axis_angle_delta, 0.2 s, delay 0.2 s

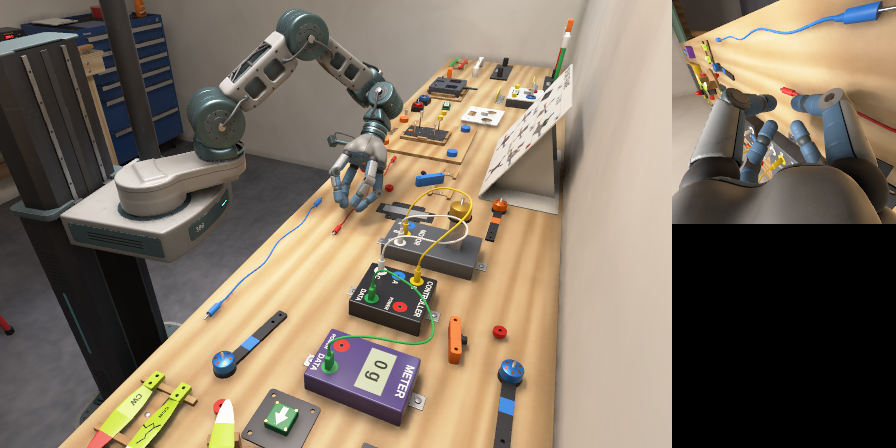R 481 131 61, -14 -72 -68, 78 33 -52, 34, tips 0 -26 158, 26 0 157, 0 26 157, -26 0 157. Base. Camera 677 -719 570, -22 81 -55, 96 26 1

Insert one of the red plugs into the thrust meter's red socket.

position: -0.6 -1.0 -0.7; rotation: 0.20 -0.48 0.85 1.2; gripper: 2.8; thumb: 0.0 0.4 -0.2; index: -0.5 0.0 -0.2; middle: 0.0 -0.4 -0.2; ring: 0.5 0.0 -0.2
base: 0.0 0.0 0.0
